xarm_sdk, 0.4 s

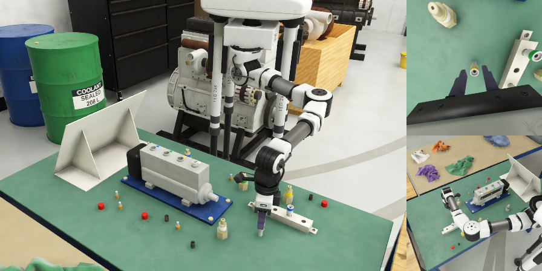R 787 184 64, 0 0 -100, -100 -7 0, 35. Base. Camera 1612 250 809, -83 -26 -48, -30 95 1
arm.set_servo_cartesian([786.7, 184.3, 63.7, 179.8, -0.2, -86.0])
arm.set_gripper_position(273)
base.move(0.0, 0.0, 0.0)

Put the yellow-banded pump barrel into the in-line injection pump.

arm.set_servo_cartesian([786.7, 184.0, 61.5, 179.5, 0.1, -86.0])
arm.set_gripper_position(3)
